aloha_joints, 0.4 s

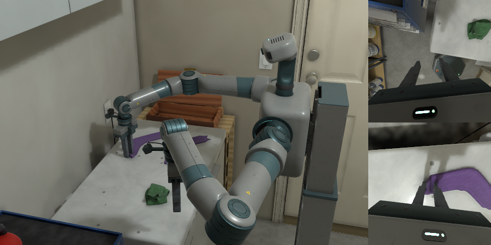R joints 89 11 -99 59 -88 83 -121, 749 -77 864, 0 -3 -100, -20 -98 3, 24. L joints 123 87 -99 138 109 -104 73, 342 424 1043, 0 0 -100, 33 -94 0, 63. Torso joints 670. Base. Camera 4 1402 1854, 27 -85 -45, -96 -29 -2
[2.145, 1.512, -1.735, 2.411, 1.902, -1.811, 1.271, 0.49, 1.548, 0.200, -1.722, 1.025, -1.529, 1.449, -2.114, 0.19, 0.670, 0.000, 0.000, 0.000]

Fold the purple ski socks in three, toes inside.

[2.141, 1.513, -1.739, 2.412, 1.897, -1.807, 1.270, 0.49, 1.546, 0.249, -1.732, 1.078, -1.534, 1.434, -2.109, 0.03, 0.672, 0.000, 0.000, 0.000]
